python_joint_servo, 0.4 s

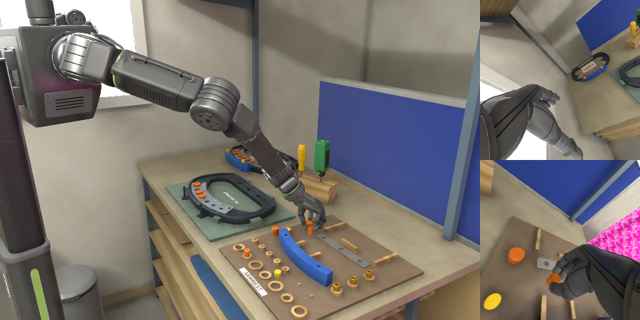R joints 65 53 -117 60 39 -32 102, 536 -504 64, 0 -1 -100, 72 -70 1, 13, tips 13 26 104, 20 52 105, 5 51 105, -8 35 48, -18 34 44. L joints -67 78 94 128 86 -81 27, 383 401 488, 0 0 -100, -100 0 0, 81, tips 13 10 103, 18 -89 104, 3 -90 105, -11 -90 102, -24 -88 86. Torso joints 891. Base. Camera -247 -1087 609, 62 71 -33, 74 -67 -2
right.servo_j([1.143, 0.917, -2.048, 1.049, 0.684, -0.557, 1.782])
right.gripper.move(0.013)
right.move_thumb(0.013, 0.026, 0.104)
right.move_index(0.020, 0.052, 0.105)
right.move_middle(0.005, 0.051, 0.105)
right.move_ring(-0.008, 0.035, 0.048)
right.move_little(-0.018, 0.034, 0.044)
left.servo_j([-1.163, 1.369, 1.646, 2.233, 1.509, -1.410, 0.468])
left.gripper.move(0.081)
left.move_thumb(0.013, 0.010, 0.103)
left.move_index(0.018, -0.089, 0.104)
left.move_middle(0.003, -0.090, 0.105)
left.move_ring(-0.011, -0.090, 0.102)
left.move_little(-0.024, -0.088, 0.086)
torso.move(0.891)
base.move(0.000, 0.000, 0.000)

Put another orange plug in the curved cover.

right.servo_j([1.241, 1.067, -2.054, 1.343, 0.551, -0.535, 1.657])
right.gripper.move(0.001)
right.move_thumb(0.013, 0.034, 0.102)
right.move_index(0.020, 0.048, 0.104)
right.move_middle(0.005, 0.046, 0.104)
right.move_ring(-0.008, 0.035, 0.047)
right.move_little(-0.018, 0.035, 0.043)
